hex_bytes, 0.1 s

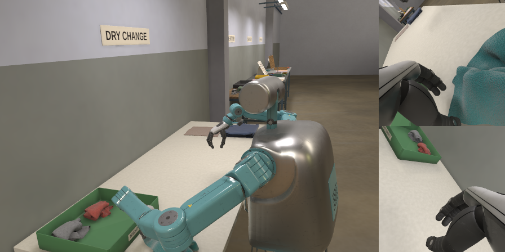R 126 536 1528, -5 100 -1, -100 -5 -8, 32, tips 16 23 124, 21 70 125, 4 71 126. L -194 692 1007, 1 100 1, -35 2 -94, 54, tips 15 -12 124, 21 -81 126, 4 -81 125. Base. Camera 1539, -1 26 96, 100 5 0

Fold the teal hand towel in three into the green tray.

800800800800800800A8C8008008008008008008008008008047FB82A8008008006E7800800800800800800800800800800800800
